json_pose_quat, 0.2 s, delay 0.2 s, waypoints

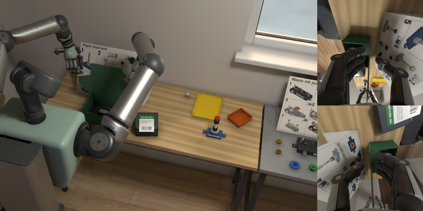R 664 -162 240, -1 25 -97, -100 0 1, 24, tips 0 -22 145, 23 20 146, 0 20 147, -23 20 147. L 665 153 241, -1 -25 -97, 100 -1 -1, 24, tips 0 22 145, 23 -20 146, 0 -20 146, -23 -20 146. Base. Camera -678 -627 1430, 70 18 -69, 27 -96 2
{"right": {"position": [0.664, -0.162, 0.240], "rotation": [0.086, -0.703, 0.700, 0.094], "gripper": 0.024, "thumb": [0.000, -0.022, 0.145], "index": [0.023, 0.020, 0.146], "middle": [0.000, 0.020, 0.147], "ring": [-0.023, 0.020, 0.147]}, "left": {"position": [0.665, 0.153, 0.241], "rotation": [0.088, 0.706, 0.697, -0.094], "gripper": 0.024, "thumb": [0.000, 0.022, 0.145], "index": [0.023, -0.020, 0.146], "middle": [0.000, -0.020, 0.146], "ring": [-0.023, -0.020, 0.146]}, "base": [0.000, 0.000, 0.000]}

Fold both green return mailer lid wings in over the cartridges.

{"right": {"position": [0.662, -0.152, 0.210], "rotation": [0.087, -0.702, 0.700, 0.094], "gripper": 0.025, "middle": [0.000, 0.021, 0.147], "ring": [-0.023, 0.021, 0.147]}, "left": {"position": [0.667, 0.143, 0.211], "rotation": [0.088, 0.707, 0.695, -0.093], "index": [0.023, -0.020, 0.147], "middle": [0.000, -0.020, 0.147], "ring": [-0.023, -0.020, 0.147]}}
